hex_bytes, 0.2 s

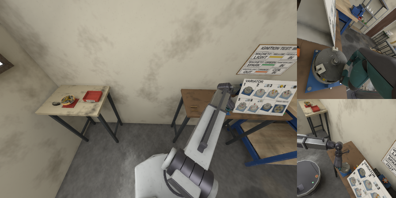R 642 697 491, -5 100 3, 81 5 -58, 1, tips 18 32 104, 18 62 105, 7 34 79, -8 30 71, -18 31 64. Base. Camera 760, 0 75 66, 100 0 0

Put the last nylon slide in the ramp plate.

800800800800800800FAE8047F180780281F80780180180D804805814800800800800800800
